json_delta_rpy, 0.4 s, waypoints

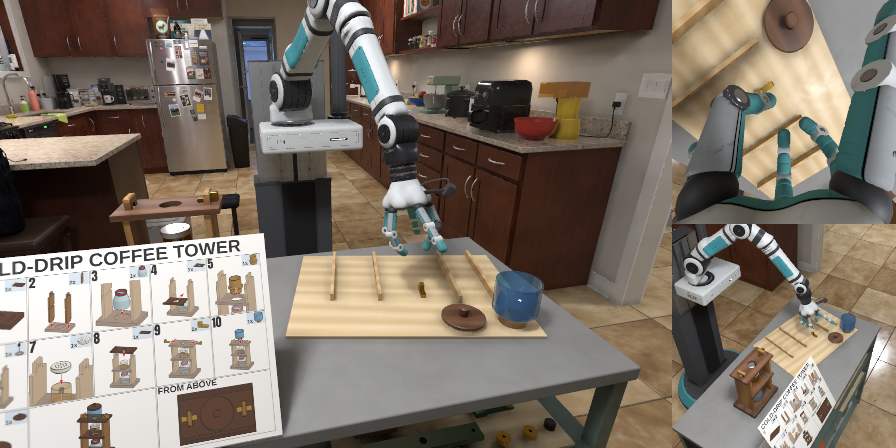R 656 190 135, 27 8 -96, -17 -98 -13, 41, tips 0 -29 147, 112 -37 129, 17 23 146, -17 23 146, -113 -36 129. Base. Camera 1380 -133 502, -91 19 -37, 21 98 -2

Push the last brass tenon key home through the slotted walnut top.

{"arm": {"position": {"x": -13.5, "y": 36.3, "z": -61.2}, "rotation": {"roll": -4.4, "pitch": 15.5, "yaw": -2.0}, "thumb": {"thumb_x": 0.0, "thumb_y": 1.4, "thumb_z": 0.0}, "index": {"index_x": 0.2, "index_y": -0.1, "index_z": 0.0}, "middle": {"middle_x": -0.4, "middle_y": -0.9, "middle_z": 0.1}, "ring": {"ring_x": 0.9, "ring_y": -1.0, "ring_z": 0.0}, "little": {"little_x": 0.0, "little_y": 0.1, "little_z": 0.1}}}
